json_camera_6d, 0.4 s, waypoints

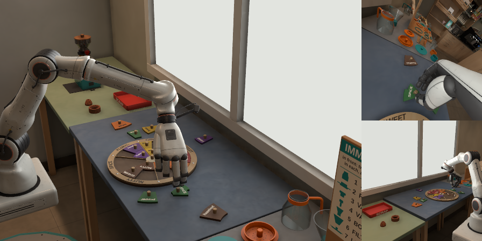R -12 200 1569, 1 90 44, 17 43 -89, 17, tips 21 47 176, 34 85 178, 9 86 178, -14 57 94, -30 55 85. Base. Camera 1696, -1 -90 -43
{"arm": {"position": [-0.012, 0.200, 1.569], "rotation": [0.985, -0.081, 0.151, 0.171, 0.432, -0.885], "gripper": 0.017, "thumb": [0.021, 0.047, 0.176], "index": [0.034, 0.085, 0.178], "middle": [0.009, 0.086, 0.178], "ring": [-0.014, 0.057, 0.094], "little": [-0.030, 0.055, 0.085]}, "base": [0.000, 0.000, 0.000]}

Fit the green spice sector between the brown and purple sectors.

{"arm": {"position": [-0.010, 0.204, 1.569], "rotation": [0.985, -0.089, 0.150, 0.174, 0.425, -0.888], "gripper": 0.017, "thumb": [0.021, 0.047, 0.176], "index": [0.034, 0.086, 0.178], "middle": [0.009, 0.086, 0.178], "ring": [-0.014, 0.058, 0.093], "little": [-0.030, 0.055, 0.084]}, "base": [0.000, 0.000, 0.000]}
